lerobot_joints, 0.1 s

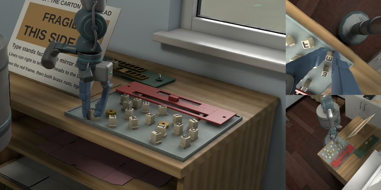R joints 18 50 134 -1 -4 -56, 366 -107 32, 0 0 -100, -63 78 0, 19. Torso joints 349. Base. Camera -241 -1151 576, 56 74 -37, 81 -58 6
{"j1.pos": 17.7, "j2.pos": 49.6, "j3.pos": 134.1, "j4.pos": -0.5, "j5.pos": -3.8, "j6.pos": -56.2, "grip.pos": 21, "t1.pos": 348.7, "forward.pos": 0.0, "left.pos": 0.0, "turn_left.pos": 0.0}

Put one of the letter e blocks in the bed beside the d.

{"j1.pos": 17.7, "j2.pos": 49.3, "j3.pos": 134.2, "j4.pos": -0.6, "j5.pos": -3.5, "j6.pos": -56.1, "grip.pos": 17, "t1.pos": 348.7, "forward.pos": 0.0, "left.pos": 0.0, "turn_left.pos": 0.0}
